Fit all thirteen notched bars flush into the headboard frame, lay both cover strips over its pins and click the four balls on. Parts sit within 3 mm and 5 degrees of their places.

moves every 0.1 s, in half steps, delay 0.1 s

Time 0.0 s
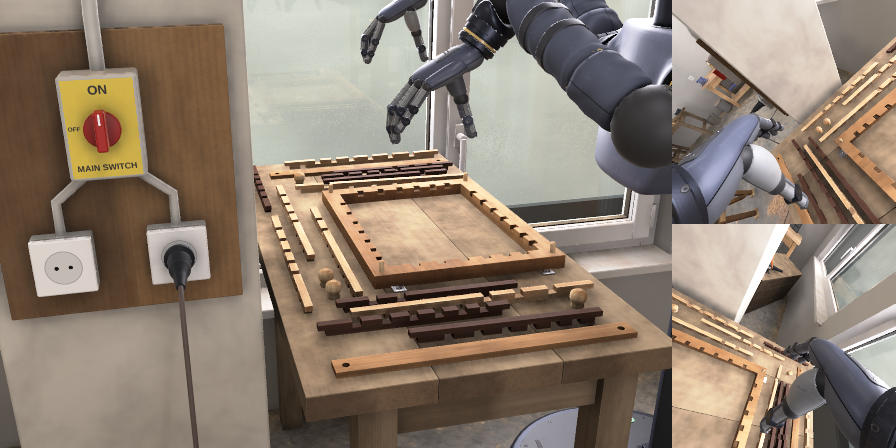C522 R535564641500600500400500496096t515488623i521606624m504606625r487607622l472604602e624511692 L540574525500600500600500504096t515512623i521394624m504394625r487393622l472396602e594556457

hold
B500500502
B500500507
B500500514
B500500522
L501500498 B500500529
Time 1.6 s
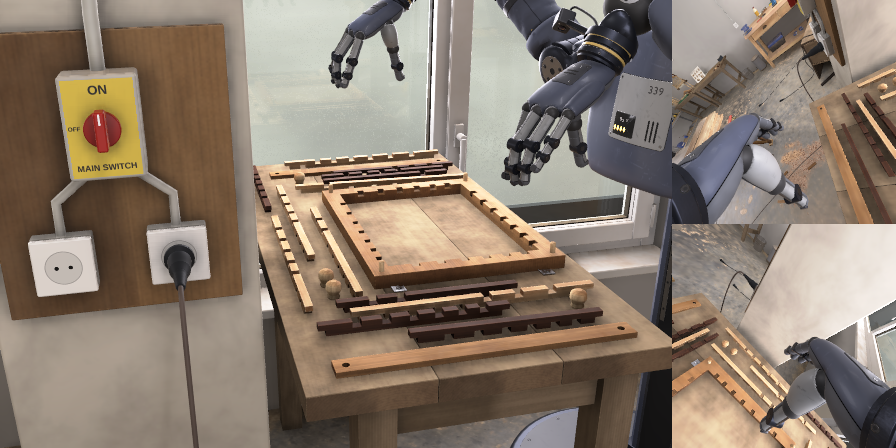C522 R519564580500600500412500453096t515488623i521606624m504606625r487607622l472604602e580510666 L574574478500600500588500547096t515512623i521394624m504394625r487393622l472396602e648556440

B500500579
B500500581
B500500582
B500500582
B500500582
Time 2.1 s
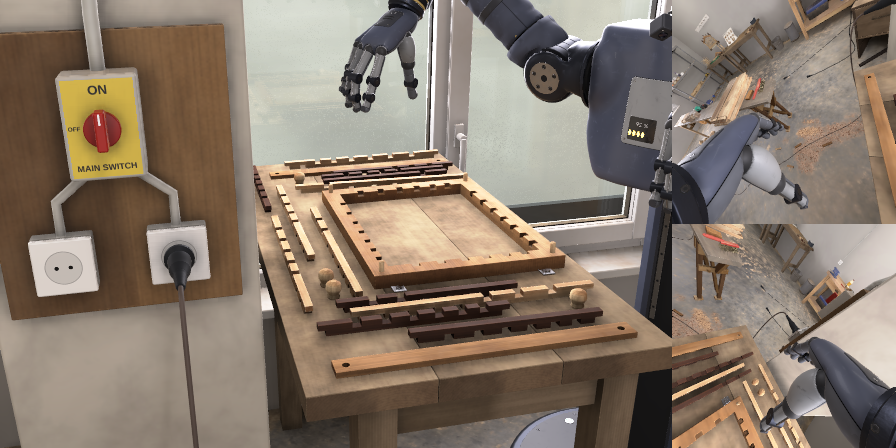C522 R525564536500600500430500428096t515488623i521606624m504606625r487607622l472604602e557510637 L609574456500600500570500572096t515512623i521394624m504394625r487393622l472396602e691556442

B500500581
B500500580
B500500578
B500500575
B500500571
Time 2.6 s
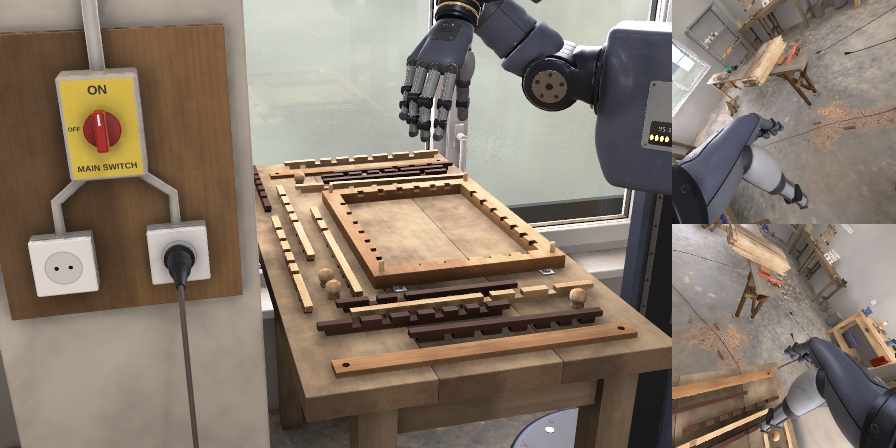C522 R544564497500600500455500410096t515488623i521606624m504606625r487607622l472604602e543510602 L648574445500600500544500590096t515512623i521394624m504394625r487393622l472396602e731556458

B500500568
B500500564
B500500559
B500500553
B500500548
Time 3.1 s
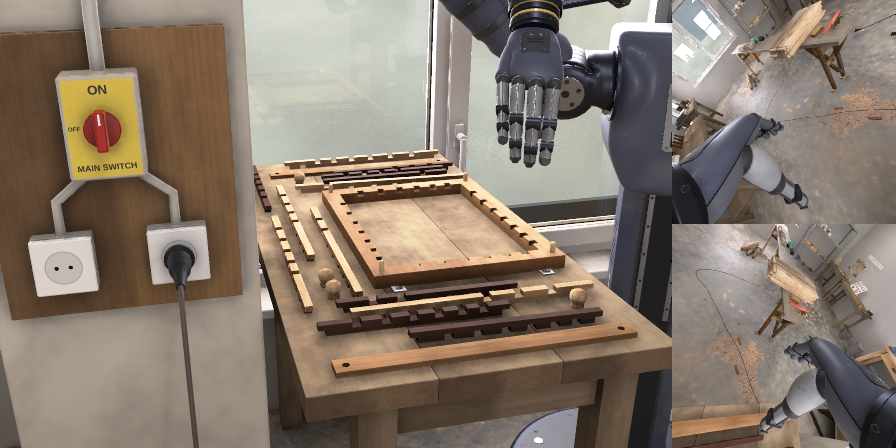C522 R568564470500600500479500402096t515488623i521606624m504606625r487607622l472604602e541510571 L681574446500600500521500598096t515512623i521394624m504394625r487393622l472396602e759556480

B500500542
R497500501 L498498499 B500500536
B500500530
L497500501 B500500523
R499500502 B500500516
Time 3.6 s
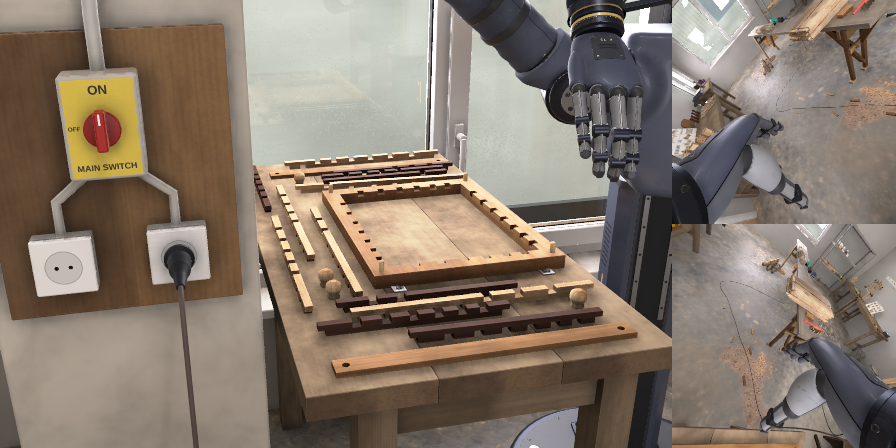C522 R584564458500600500493500400096t515488623i521606624m504606625r487607622l472604602e543510553 L700574450500600500507500600096t515512623i521394624m504394625r487393622l472396602e773556496

R497500503 L497500501 B500500509
B498500503
L498500499 B489500500
B476500499
B462500499
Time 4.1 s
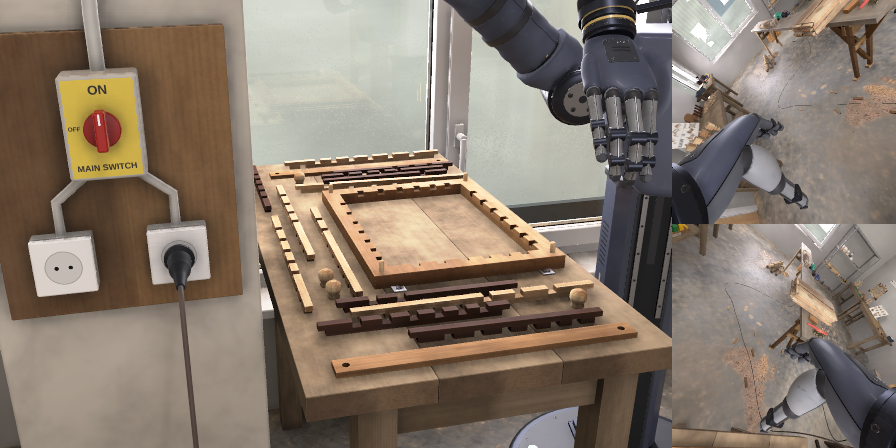C522 R586565458500600501496501400096t515488623i521606624m504606625r487607622l472604602e544511551 L702574453500600501504499600096t515512623i521394624m504394625r487393622l472396602e775556501

B451500499
R502494510 B444500499
B441500499
B442500500
B447500500
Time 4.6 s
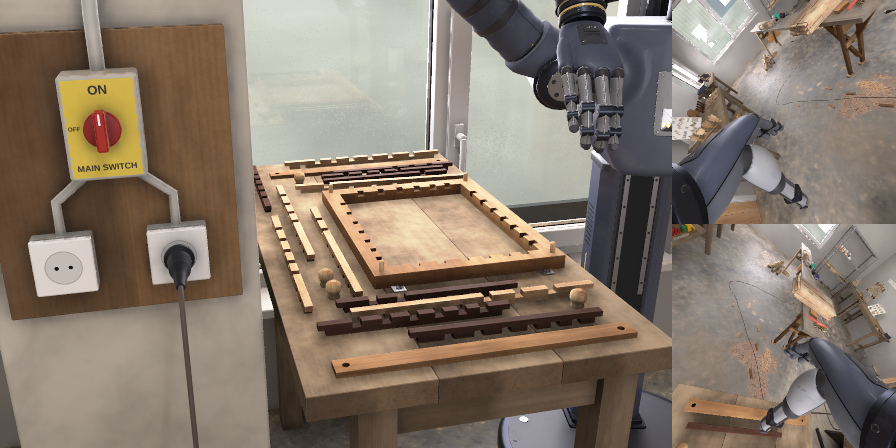C522 R587564489500600500495500400096t515488623i521606624m504606625r487607622l472604602e545511578 L703574484500600500505500600096t515512623i521394624m504394625r487393622l472396602e776556528

B455500500
B465500499
B478500500
B492500499
B500500496
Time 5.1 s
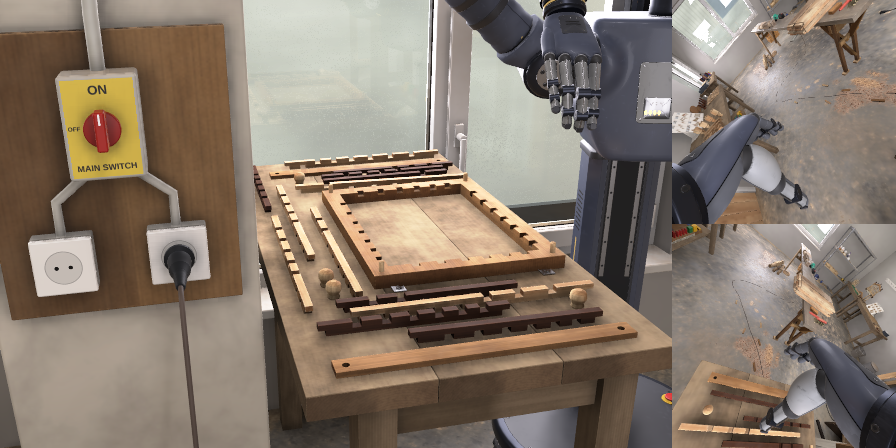C522 R588563509500600499495499400096t515488623i521606624m504606625r487607622l472604602e546511601 L704573504500600500505500600096t515512623i521394624m504394625r487393622l472396602e777556550

B501500488
B500500480
L498496505 B500500472
R497498507 B500500465
B500500458
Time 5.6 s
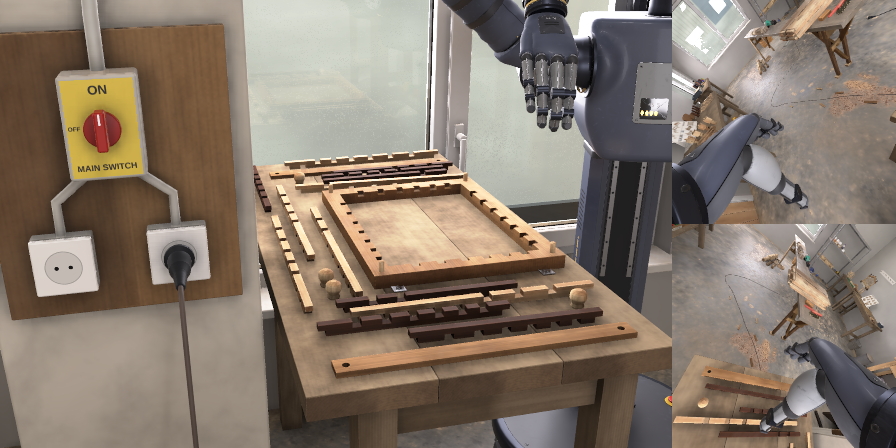C522 R580564514500600500488500401096t515488623i521606624m504606625r487607622l472604602e545511607 L695574500500600500512500599096t515512623i521394624m504394625r487393622l472396602e773556544

B500500452
L498500499 B500500447
B500500441
R498498504 B500500435
B500500431
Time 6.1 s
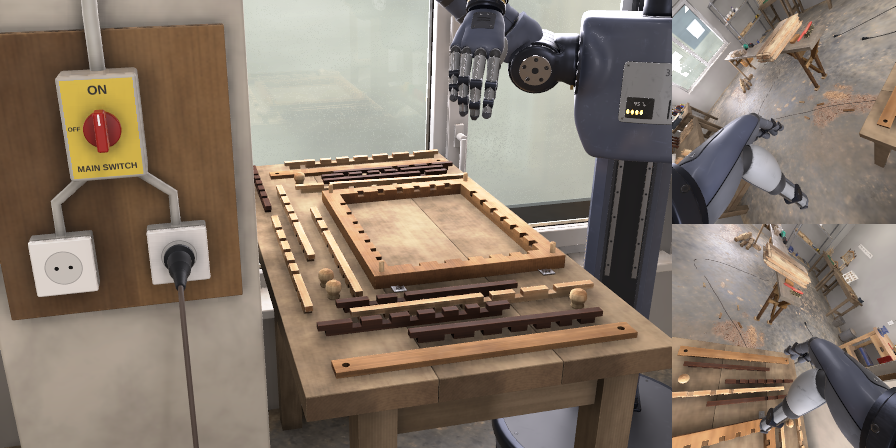C522 R558564533500600500468500405096t515488623i521606624m504606625r487607622l472604602e543511631 L668574496500600500532500595096t515512623i521394624m504394625r487393622l472396602e754556524

L497500501 B500500428
B500500424
B500500421
B500500420
B500500419
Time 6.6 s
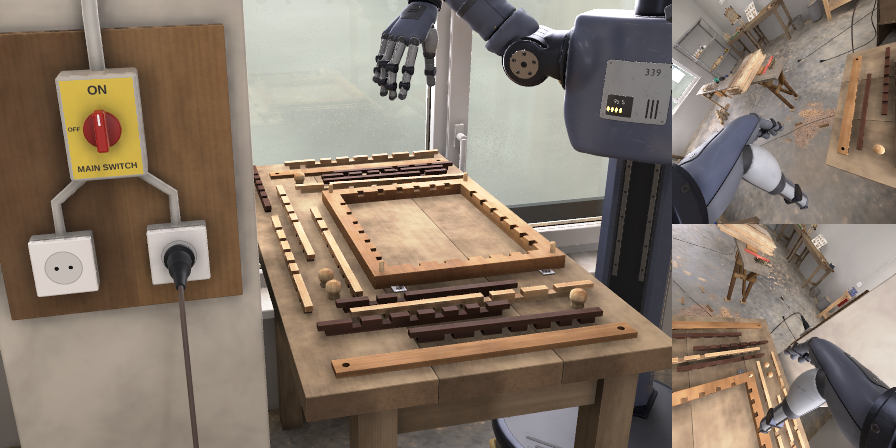C522 R535564568500600500442500418096t515488623i521606624m504606625r487607622l472604602e548511665 L630574501500600500558500582096t515512623i521394624m504394625r487393622l472396602e721556503

B500500419
B500500419
B500500420
R501500503 B500500422
B500500425
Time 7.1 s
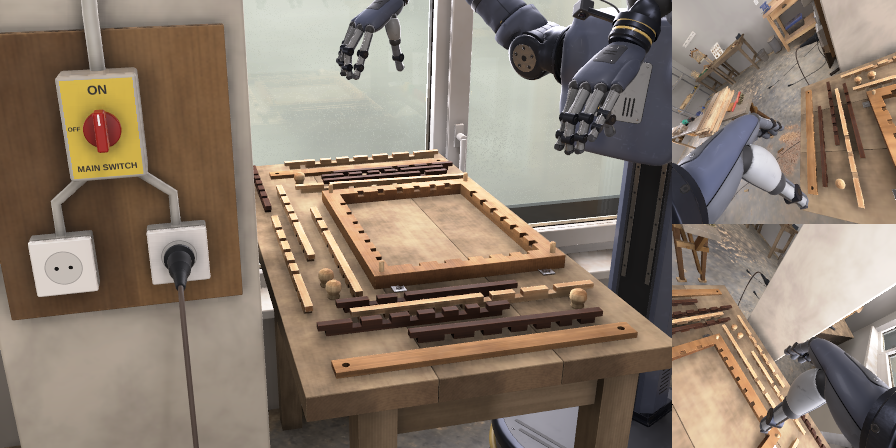C522 R523564611500600500420500440096t515488623i521606624m504606625r487607622l472604602e565511699 L592574517500600500580500560096t515512623i521394624m504394625r487393622l472396602e679556492

B500500428
B500500433
R501500498 B500500438
L501500498 B500500443
R501498498 B500500448
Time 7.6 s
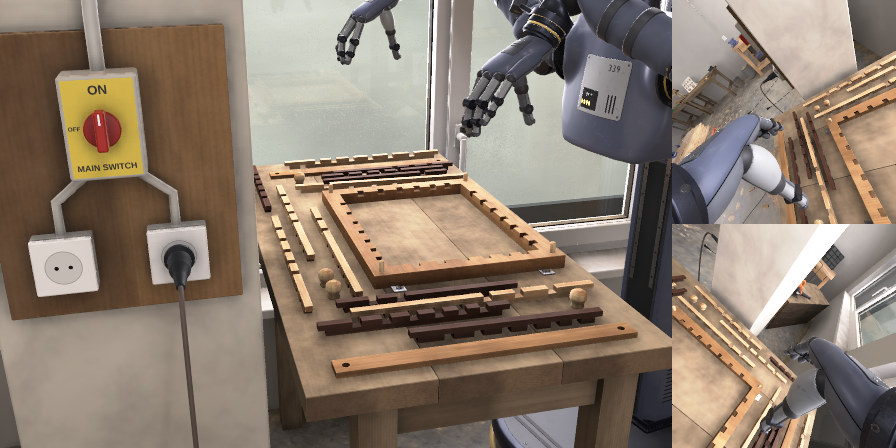C522 R523564648500600500407500463096t515488623i521606624m504606625r487607622l472604602e588511723 L565574540500600500593500537096t515512623i521394624m504394625r487393622l472396602e642556492

R501498498 B500500454
L503500499 B500500461
B500500469
R499500497 B500500476
L501500498 B500500483
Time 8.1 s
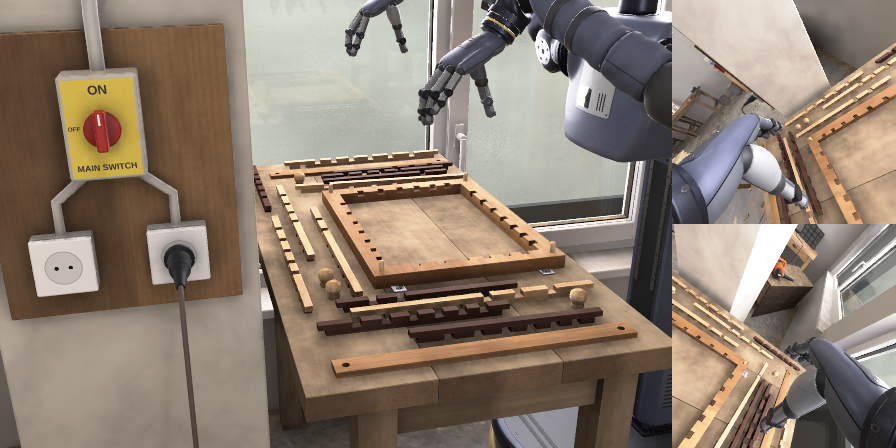C522 R528564670500600500402500478096t515488623i521606624m504606625r487607622l472604602e605511734 L553574556500600500597500522096t515512623i521394624m504394625r487393622l472396602e620556498

R499500497 L502500496 B500500491
R501500498
hold
L500500500
hold
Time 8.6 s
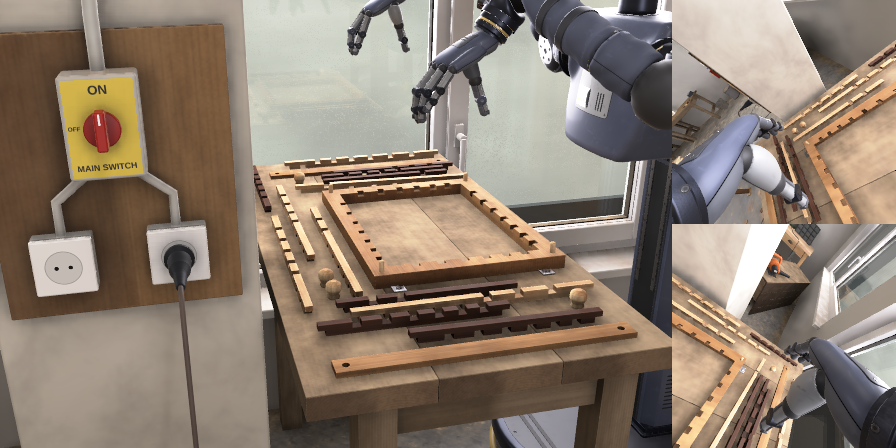C522 R529564672500600500402500480096t515488623i521606624m504606625r487607622l472604602e608511736 L552574558500600500598500520096t515512623i521394624m504394625r487393622l472396602e616556499

hold
R500504500 L500504500
R500516500e500516500 L500516500e500516500
R500530500e500534500 L501530498e500532500
R500536500e500540500 L500536500e500538500
R500530500e500532500 L500528500e500530500
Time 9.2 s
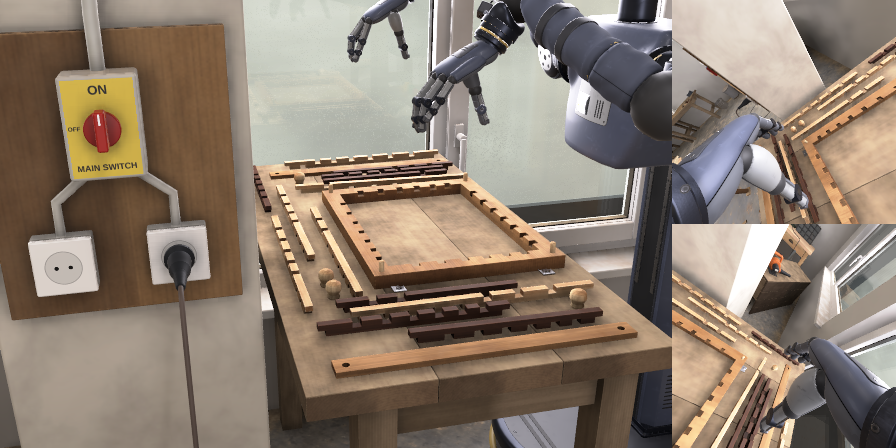C522 R529569672500600500402500480096t515488623i521606624m504606625r487607622l472604602e608514736 L552579558500600500598500520096t515512623i521394624m504394625r487393622l472396602e616559499

R500516500e500516500 L500514500e500516500
hold
L502500501
hold
hold
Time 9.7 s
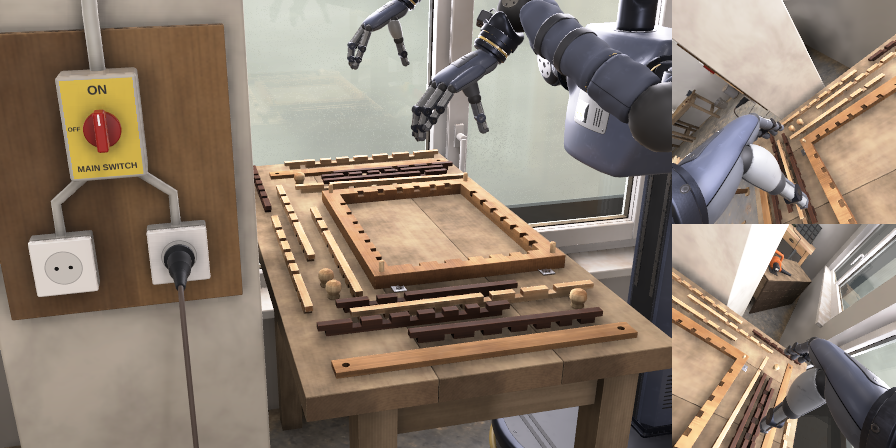C522 R529572672500600500402500480096t515488623i521606624m504606625r487607622l472604602e608519736 L552581558500600500598500520096t515512623i521394624m504394625r487393622l472396602e616563499

hold
R500498504
R499496517499502502500
R493494539498506504500
R488492560499510506500
R486492579499514506500
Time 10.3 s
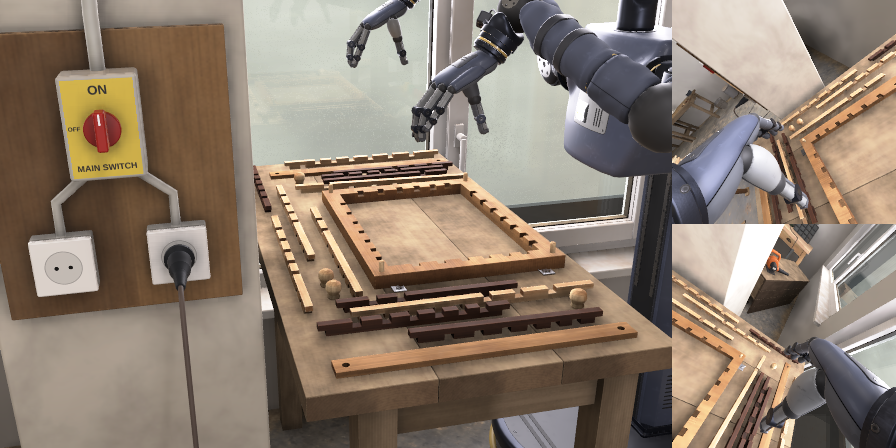C522 R528571676499600499402499482096t515488623i521606624m504606625r487607622l472604602e610520739 L552582558500600500598500520096t515512623i521394624m504394625r487393622l472396602e616564499

R489496594498516505500
R491504603497518507500
R493516609498518505500
R494532607497516503500e522588549
R492546600496516500500e513600545
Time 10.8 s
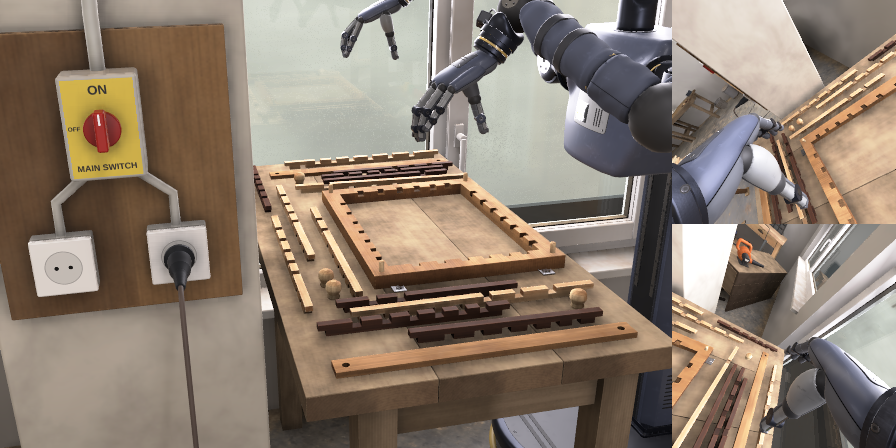C522 R524571703492600497400492498096t515488623i521606624m504606625r487607622l472604602e618535751 L552582558500600500598500520096t515512623i521394624m504394625r487393622l472396602e616564499

R491560584496514498500e503606537
R488572560497508497500e490610526
R482580536497504497500e480608515
R477580512498500495500e464604501
R473576488499494493500e451600491
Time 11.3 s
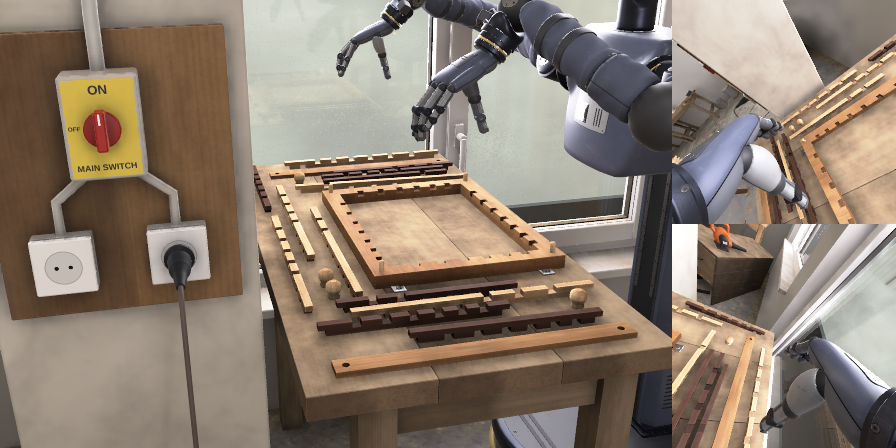C522 R521589722493600493401494508096t515488623i521606624m504606625r487607622l472604602e617565760 L552581558500600500598500520096t515512623i521394624m504394625r487393622l472396602e616564499

R468572468501492494500e444590479
R466558449504488495500e437578469
R468546440506488496500e437562465
R470532436507488499500e443544466
R473522439507486499500
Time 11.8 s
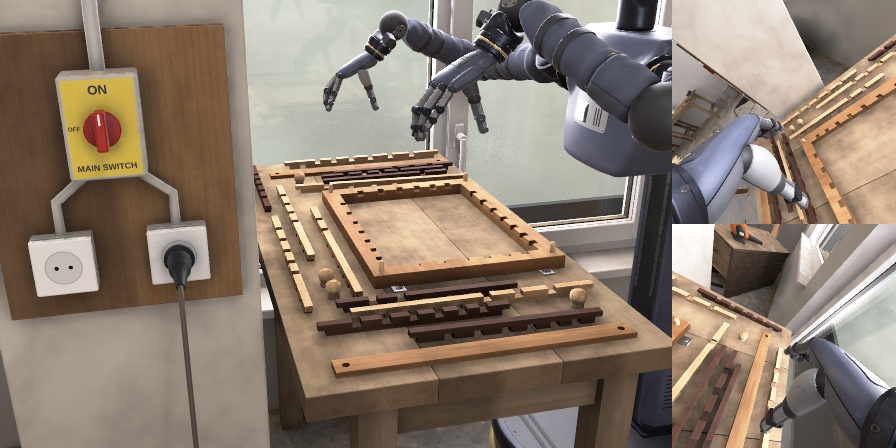C522 R513607713500600494400500499096t515488623i521606624m504606625r487607622l472604602e602588754 L552582558500600500598500520096t515512623i521394624m504394625r487393622l472396602e616564499

R478514446506488501500
R483510455504490500500
R488504468504494500500
R495502482502498501500
hold
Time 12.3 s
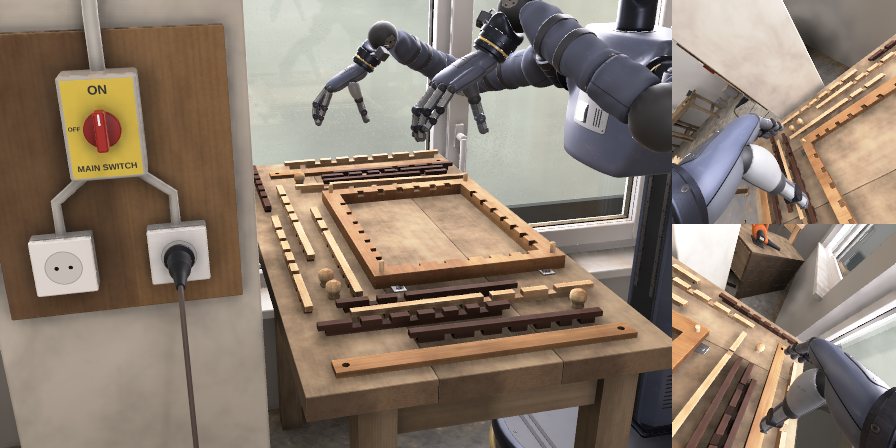C522 R507611699501600500401501489096t515488623i521606624m504606625r487607622l472604602e590595745 L552582558500600500598500520096t515512623i521394624m504394625r487393622l472396602e616564499

hold
hold
hold
hold
Li499500500m500508500r500502501
Li497500500m500530494r500525500l501510505
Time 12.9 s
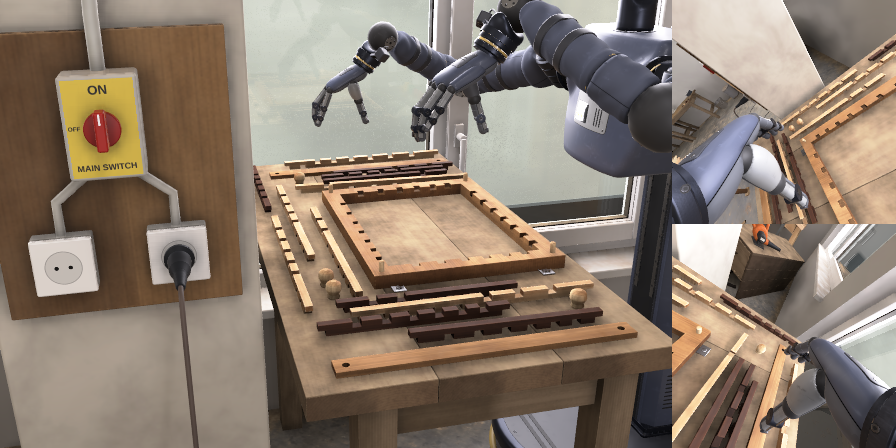C522 R507611698500600500401500489096t515488623i521606624m504606625r487607622l472604602e590596745 L552582558500600500598500520096t515512623i521394624m504394625r487393622l472396602e616564499

Li495500500m501553474r501555484l504540505
Li495500500m502552453r502560458l507562484
Lm502531456r502540446l506553458
Lm501510474l503526457
Ll501504472
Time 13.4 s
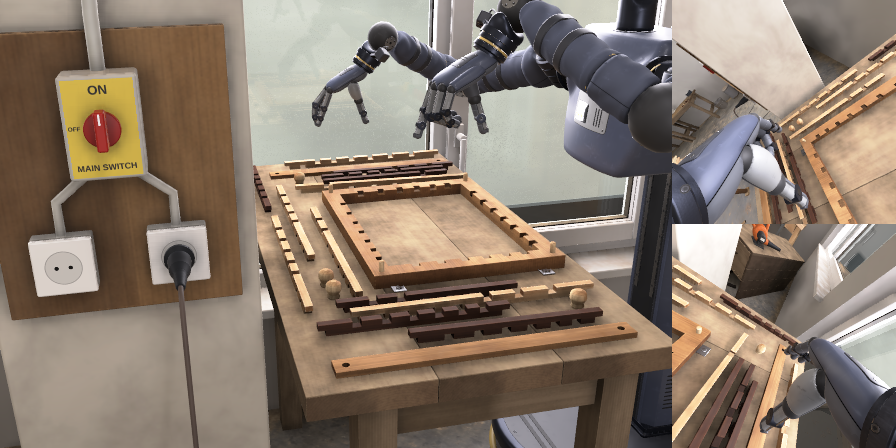C522 R507611698500600500401500489096t515488623i521606624m504606625r487607622l472604602e590596745 L552582558500600500598500520072t515512623i516395624m506455583r489458584l478457589e616564499

Lm500501498r500500495l500500492
Ll501500498
Ll501500498
hold
L500500500
Ll500500499
Ri498500500m500487500r500495501
Ri496500500m500461491r500472499l501485506
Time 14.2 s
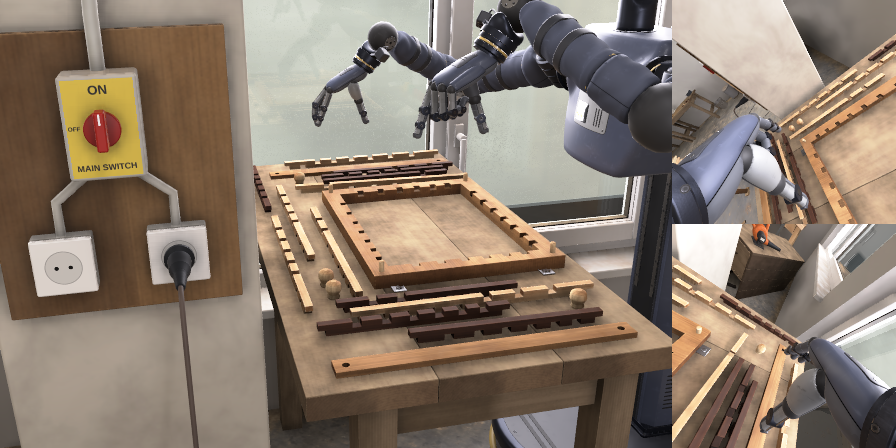C522 R507611698500600500401500489096t515488623i521606624m504606625r487607622l472604602e590596745 L552582558500600500598500520072t515512623i515395624m506457574r490460566l479462561e616564499

Ri495500500m501443468r501440477l505454502 Ll500499499
Rm502453453r502441452l507436478
Ri498500500m502476459r504465447l506452454
Rm501494478r502491466
Rl501499479
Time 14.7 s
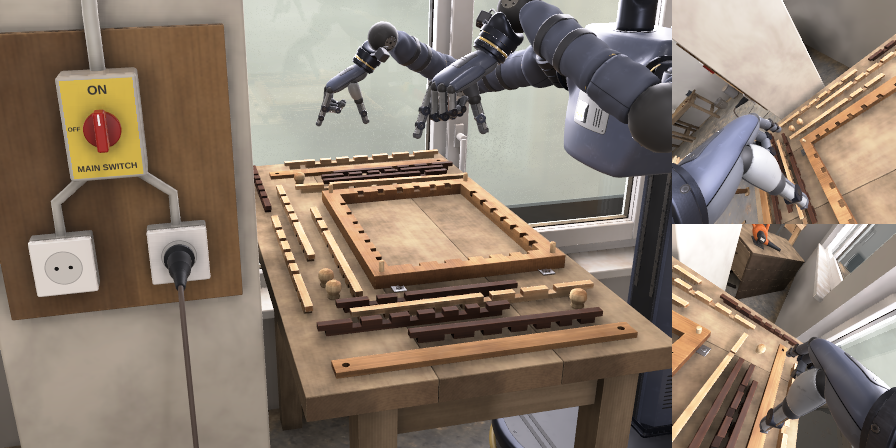C522 R507611698500600500401500489072t515488623i516604624m506544578r490540573l478537574e590596745 L552582558500600500598500520072t515512623i515395624m506457574r490460566l478461560e616564499

Rr500500497l500502494
Rl500501497
hold
Rl501500498
hold
R501500503502502501500t500505501i499495501 L499502497500504500500t500495502i500511502
R503504508504510502500t500512501i499489501 L498512486500512500500t500488502i500517502
R507508514504522500500i500488501 L493524473500524500500t500489501i500516501
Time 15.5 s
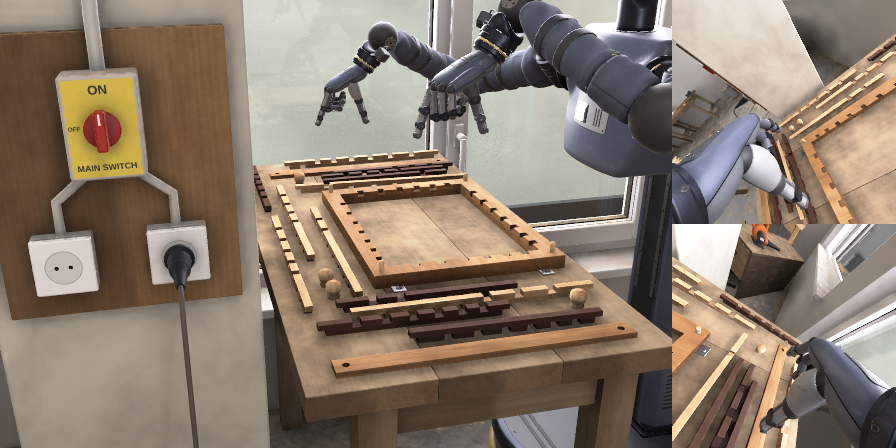C522 R507611699500600500401500490070t515489623i515604624m506544575r490540566l479539560e590596745 L552582558500600500598500519070t515512623i515397624m506457574r490460566l478461560e616564499

R510512522509534500500t500513500i500487500 L488538459502536501500t500488500i500511500
R511516529512542499500t500513500i500487500 L485548451502544501500t500491500i500511500
R512518532512546499500t500514500i500487500 L484552447500550500500t500489500i500512500
R513520534512548497500t500514500i500487500 L483552446500552500500t500488500i500511500
R512522536513548495500t500512500i500488500 L483554446500552500500t500490500i500512500
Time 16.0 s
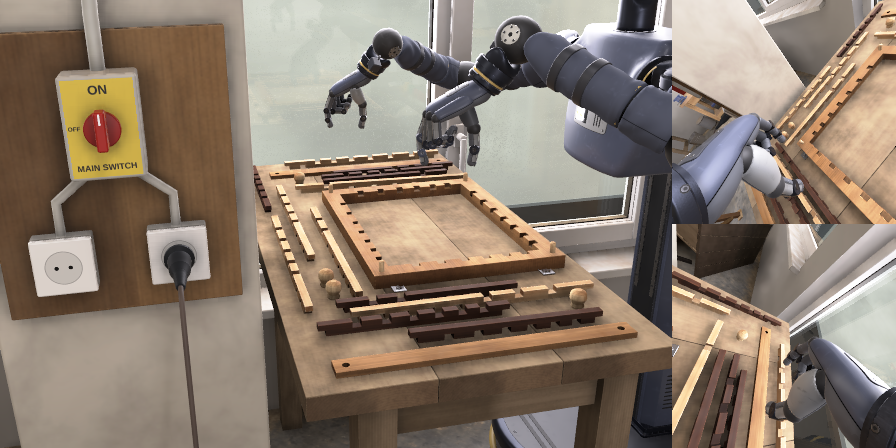C522 R509615706502600508403500523039t515509624i515583625m506544575r490540566l479539560e590596745 L548593547501600500599499483040t515494625i515420626m506457574r490460566l478461560e628573493

R511520534511548494500t500510500i500488500 L483554446499554502500t500490500i500512500
R511520534512548492500t500508500i500489500 L481554445499554502500t500491500i500506500
R511520534512548492500t500508500i500495500 L483554446499552502500t500490500i500505500
R509520533510546492500t500502500i500496500e483490490 L484550449499550502500
R508518530509542491500t500503500e483452503 L485548451500546500500t501489497i502515496m500500499r500500499l501500499
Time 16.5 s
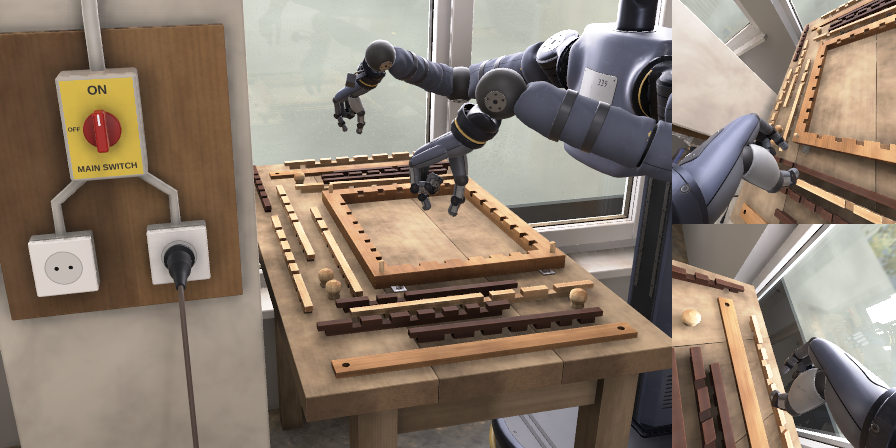C522 R513620716513598516424500564016t515524624i515567625m506544574r490540566l479539560e585599740 L543608532500600500578500438019t515478625i515433626m506457574r490460566l478461560e633580491

R509516533507542490500i500497499e484428510 L486546454500546500500t500495500i500501500m500499500r501500500l501500500
R511518534507542490500t501514497i502487496m500500498r500500498l500500498e482426505 L486546454497546501500t500489497i501510497m500500499r500500499l500500499
R510522535507542490500t500504499i500496499m500500499r500500499l500500499e483434499 L484552453497548501500t499501501i498493501m500500501r500500501l500500501
R510528535505544489500t501513497i502488497m500500498r500501498l500500498e482448492 L483560451500548500500i499495501
R508536532502538490500t500496501i499506502m500500501r500500501l500500501e485476489 L486564458500542500500
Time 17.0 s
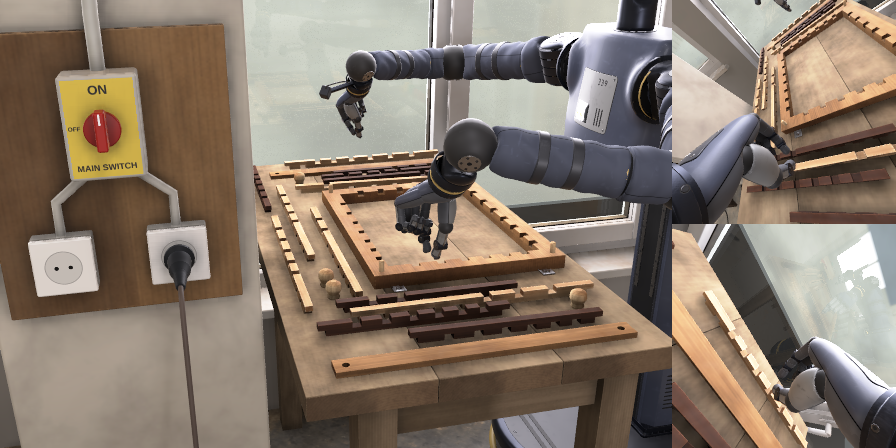C522 R516626725528595514456500590002t516534623i516557623m506544573r490540565l479539559e580583741 L539621519500600500543500410002t515467623i516443624m506457574r490460565l479461559e624585495

R506546525503528493500t500495502i499507502e488502488 L490562469499530502500
R505546513502518496500t499492502 L495550482497518501500
R504536506501508498500 L499538493
R502520501 L501524498
R500508500500500500500 L501508498500500500500
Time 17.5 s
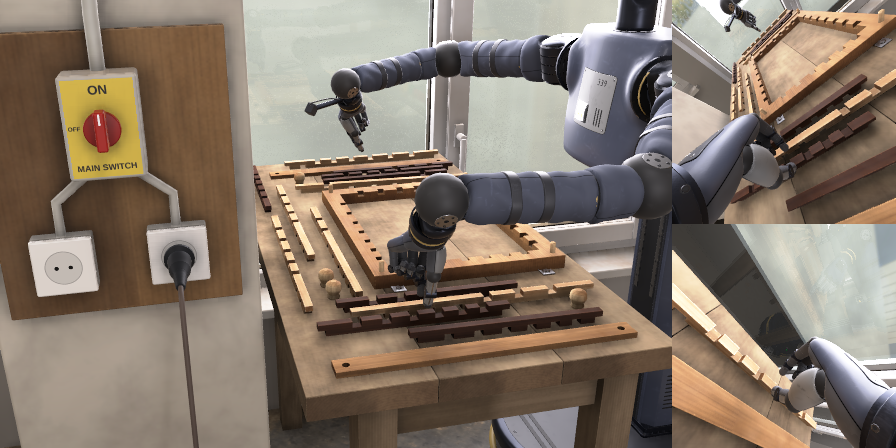C522 R518636730536593508479500598010t515529624i516564625m506544574r490540566l478539560e577582738 L536636512500600500520500402010t515471624i515436626m506457575r490460566l479461560e614589502

hold
hold
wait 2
L501502498t500499500i500501500
L499510497i500501500
L499518497i499500500
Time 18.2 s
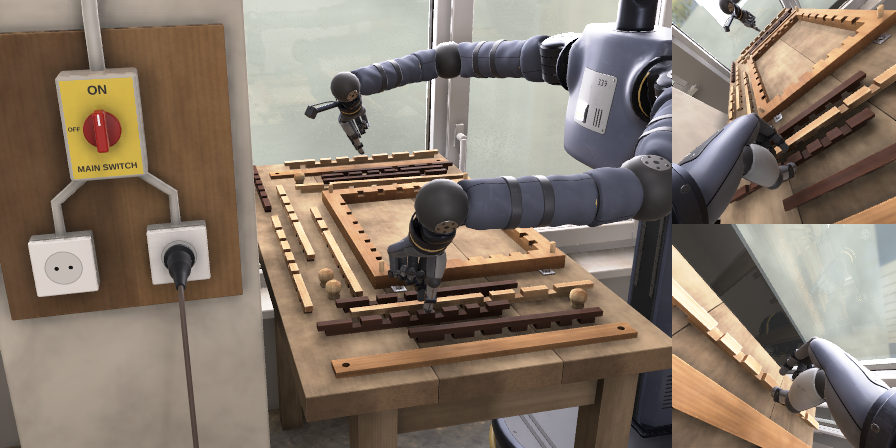C522 R518637730536593508479500598010t515529624i516564625m506544574r490540566l478539560e577582738 L537638511500600500520500402010t515471624i515436626m506457575r490460566l479461560e614590502

L498520499i500499500
L500522500
L500520500
L500516500
hold
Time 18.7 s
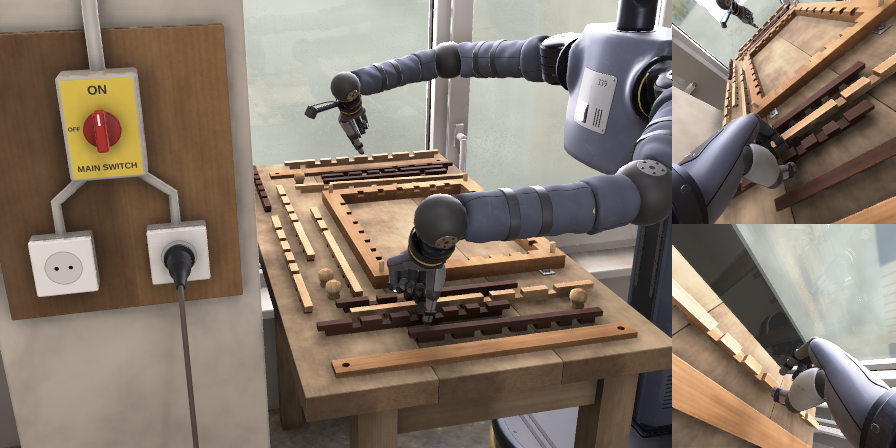C522 R518637730536593508479500598010t515529624i516564625m506544574r490540566l478539560e577582738 L536643511500600500520500402009t515470624i515436625m506457575r490460566l479461560e613592503

L500504500
hold
hold
Li499499500
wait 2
Lt500495500i500505500
hold
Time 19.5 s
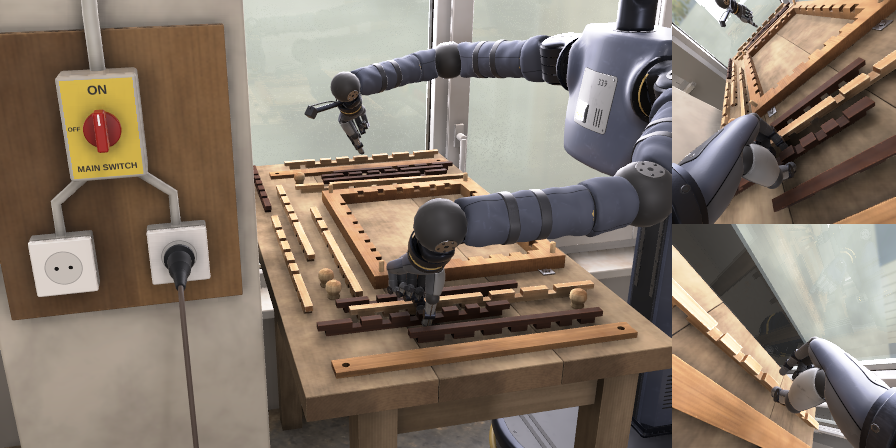C522 R518637730536593508479500598010t515529624i516564625m506544574r490540566l478539560e577582738 L536644511500600500520500402009t515470624i515436625m506457575r490460566l479461560e613593503

Li501505500
Lt500496500i501506500
Lt500497499i500504499m500500499l500500499
Lt501492497i501509497m500500497r500499498l500500498
Lt501486495i502513494r500500497l501500497
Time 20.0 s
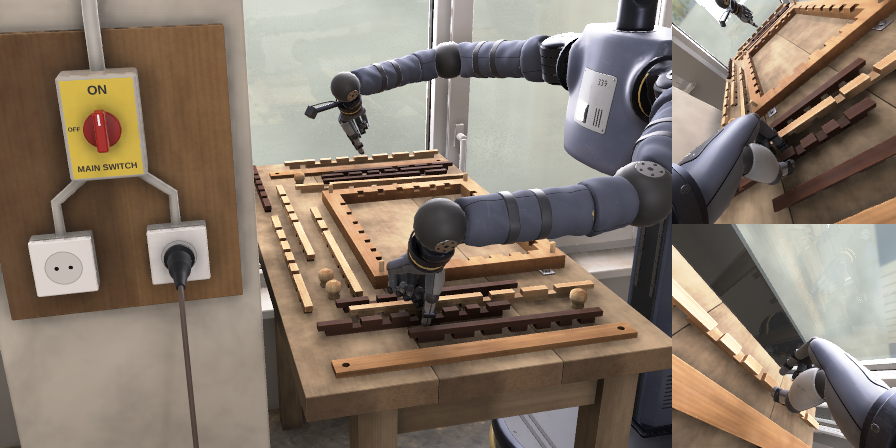C522 R518637730536593508479500598010t515529624i516564625m506544574r490540566l478539560e577582738 L536644511500600500520500402003t515466625i516441626m506457575r490460566l479461560e613593503

Li502513495m500500497
Lt501485495i502513495m500500497r500500497l501499497
Lm500500497r500500497
L502488501m500500497l500500498
L502468501m500500497r500500497l500500498e503482493
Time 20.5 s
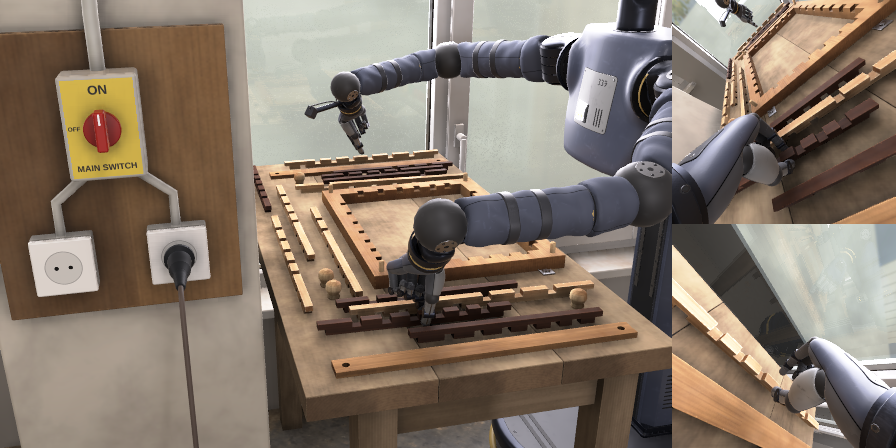C522 R518637730536593508479500598010t515529624i516564625m506544574r490540566l478539560e577582738 L536644511500600500520500402001t515465624i516442625m506456570r490460562l479460556e613593503

L504446511e508476488
L513426530t502486496m500500497r500499497l500499498e515472481
L525426555501502498500
L538446581501504498500m500500497r500499498l500499498
L545468599501504498500
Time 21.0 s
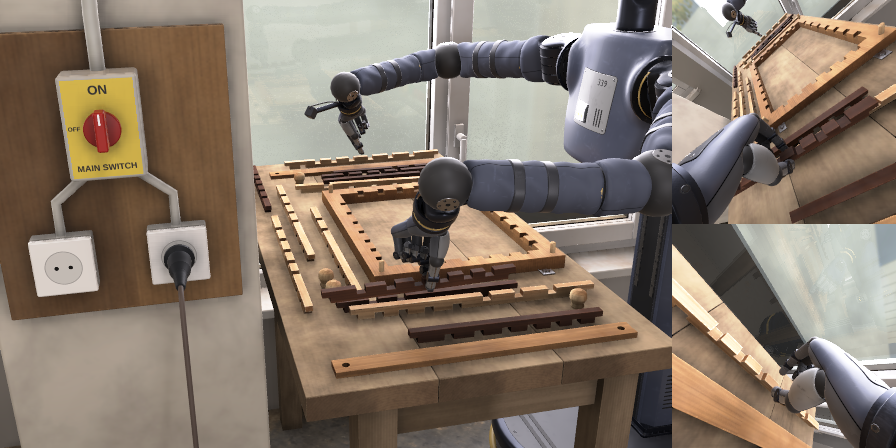C522 R518637730536593508479500598010t515529624i516564625m506544574r490540566l478539560e577582738 L539629518501600500519500402002t515465624i516442625m506456566r490459558l478459553e617587499

L547486605502502496500
L548496607502502496500m500499498r500499499l500499499
L548500607502504496500e513504495
L548504607e505502498
L547512605503502499500r499499499e499506502
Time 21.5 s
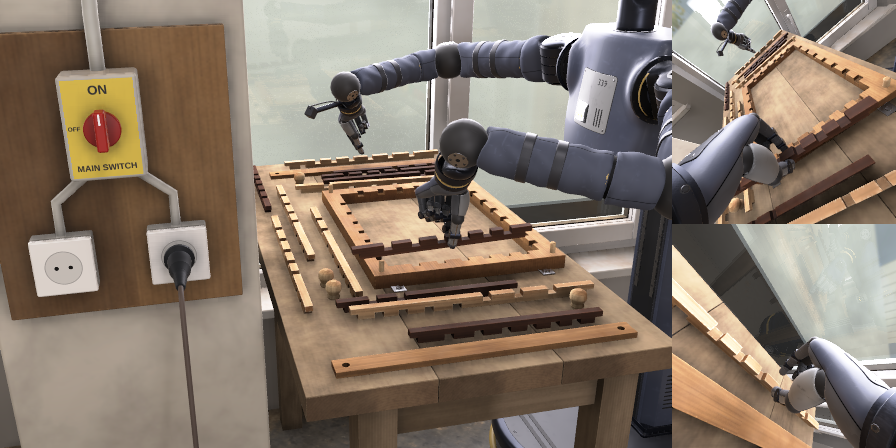C522 R518637730536593508479500598010t515529624i516564625m506544574r490540566l478539560e577582738 L552625546503600500516499401002t515465624i516442625m507455563r490458557l478458551e624588496

L541524589503504499500
L531538567
L519542541501500498500
L509536519501500498500
L504524506
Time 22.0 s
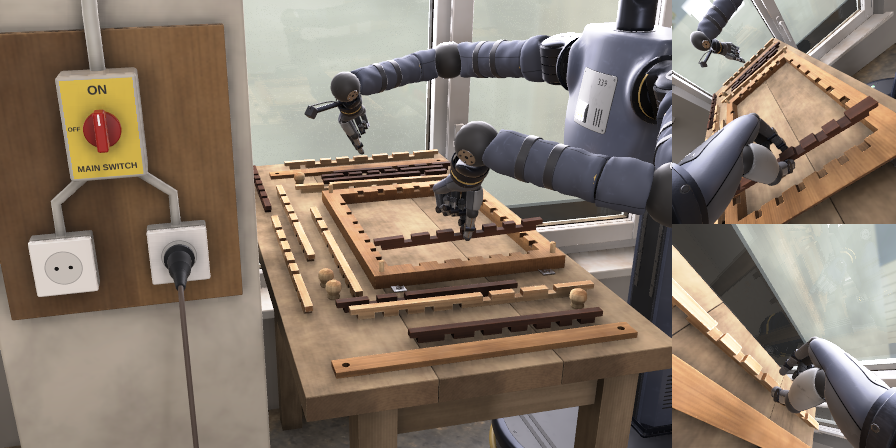C522 R518637730536593508479500598010t515529624i516564625m506544574r490540566l478539560e577582738 L562633568504600500514500401002t515465624i516442625m507455563r490457556l478458551e623591497

L499510502
hold
hold
hold
hold
R503510499 L501508498498500495500
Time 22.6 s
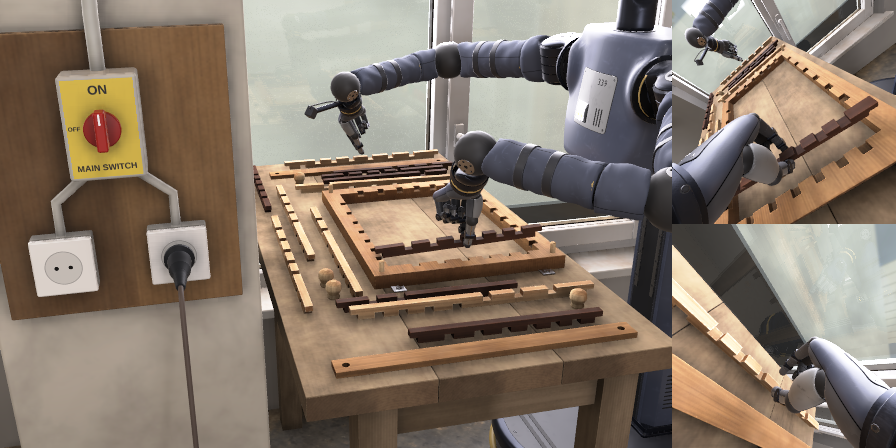C522 R518637730536593508479500598010t515529624i516564625m506544574r490540566l478539560e577582738 L562636569505600501514500401002t515465624i516442625m507455563r489457556l478458551e623593497

R505518498 L500514500497502488500
R503522499 L499512502499502487500
R500524500 L498510499501500487500
R500520500 L500508500500496491500
R501516498 L500504500500492496500
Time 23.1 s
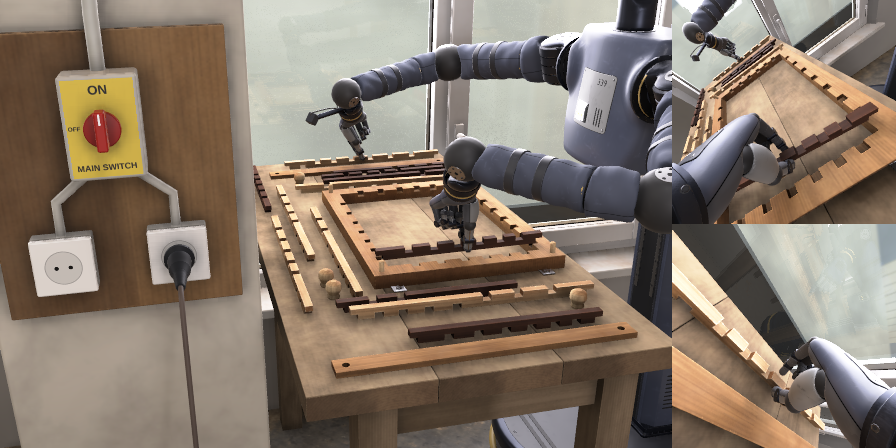C522 R519642730537593508479500598010t515529624i516564625m506544574r490540566l478539560e577584738 L562639569514599500513498401002t515465624i516442625m507455563r489457556l478458551e620594499

L500500500501490498500
R502502501 L501500498501490498500
L501500498500490500500t503485495i502513496
R500500500 L500500500500490500500
L500500500500490500500
